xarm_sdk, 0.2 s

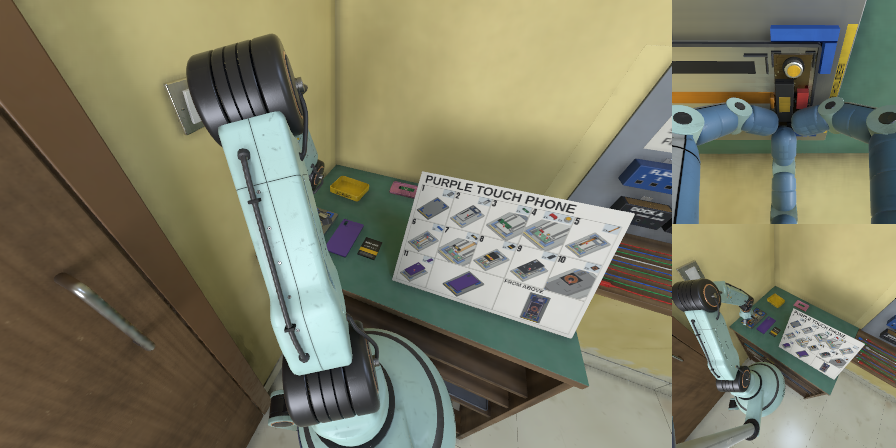R 26 -465 21, 19 -12 -97, 88 47 11, 7, tips 0 -14 133, 13 8 132, -5 3 131. Base. Head -97 43. Camera -26 128 599, -9 -73 -68, -99 13 0
arm.set_servo_cartesian([26.0, -464.7, 21.3, 173.4, 11.3, 116.9])
arm.set_gripper_position(42)
arm.move_thumb(0.0, -13.5, 132.8)
arm.move_index(12.7, 7.6, 132.3)
arm.move_middle(-5.4, 2.9, 131.4)
base.move(0.0, 0.0, 0.0)
head.move(-97.3, 42.9)

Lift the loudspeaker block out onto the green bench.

arm.set_servo_cartesian([26.0, -464.8, 28.9, 173.4, 11.4, 116.9])
arm.set_gripper_position(27)
arm.move_thumb(0.0, -12.0, 131.9)
arm.move_index(11.4, 6.2, 131.4)
arm.move_middle(-5.8, 3.2, 131.3)
base.move(-0.1, 0.2, 0.0)
